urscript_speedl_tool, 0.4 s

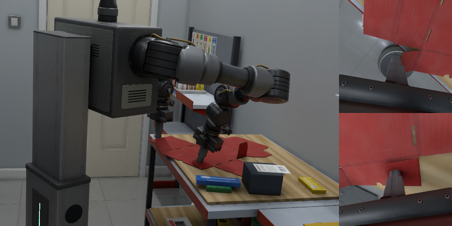R 167 566 1632, -21 95 22, 67 30 -67, 0. L -3 533 1803, 0 100 1, 71 1 -71, 0. Base. Camera 599, 2 23 97, 100 -8 0

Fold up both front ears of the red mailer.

speedl(in_tool([0.000, 0.000, 0.000, 0.00, 0.00, 0.00]), a=5) # right
rq_move(254) # right
speedl(in_tool([-0.001, 0.118, -0.012, -0.23, 0.00, 0.01]), a=5) # left
rq_move(255) # left
set_base([0.000, 0.000, 0.002])
